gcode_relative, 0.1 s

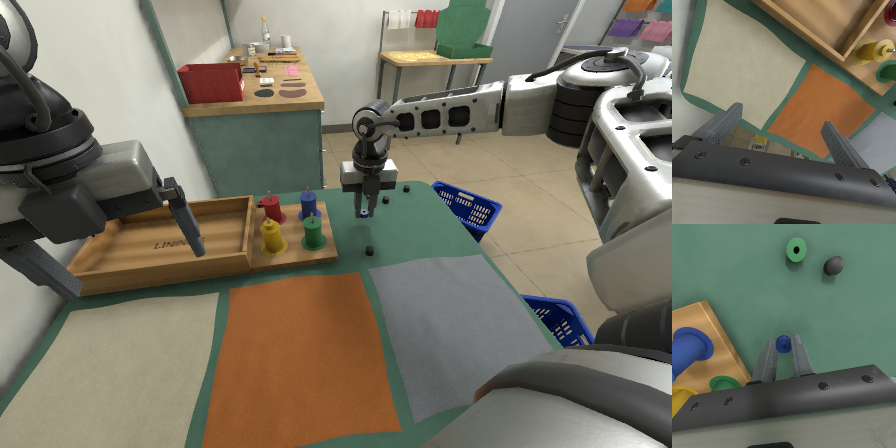R 489 -313 36, 0 0 -100, -37 -93 0, 20. L 370 70 195, 0 0 -100, 0 -100 0, 110. Base. Head -28 42. Camera 114 -39 411, 66 -35 -67, -47 -88 0

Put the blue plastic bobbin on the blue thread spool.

T1 G91 G1 X0.3 Y-0.2 Z18.9 A0.0 B0.0 C0.0 S0.0
